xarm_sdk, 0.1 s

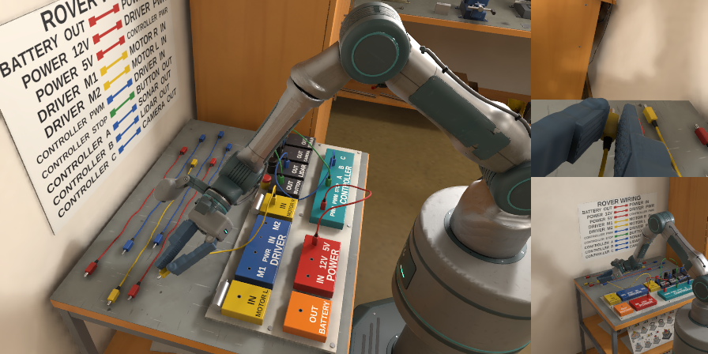R 675 280 72, 38 83 -41, 92 -40 4, 11. Base. Camera 391 710 726, 16 -75 -65, -97 -25 5
arm.set_servo_cartesian([675.4, 280.2, 72.3, 175.0, -65.7, 71.0])
arm.set_gripper_position(107)
base.move(0.0, 0.0, 0.0)

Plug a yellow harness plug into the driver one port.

arm.set_servo_cartesian([665.7, 264.2, 119.7, 177.3, -61.5, 75.0])
arm.set_gripper_position(4)
base.move(0.1, 0.0, 0.0)
